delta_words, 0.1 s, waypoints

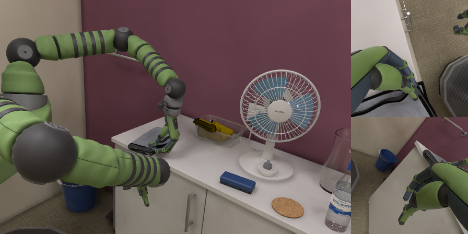R -57 667 893, 6 97 24, -35 -21 91, 30, tips 15 18 147, 23 64 144, 6 63 143. L -48 589 1121, -62 76 19, -67 -64 37, 6, tips 15 -32 146, 23 -52 142, 6 -55 142. Camera 1429, 3 38 93, 100 -7 0

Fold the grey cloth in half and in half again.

R tipaway 0 close 1t500500500i500500500m500499500 L right 2 down 2 near 1 tipaway 0 close 6t501482498i498511496m500506498
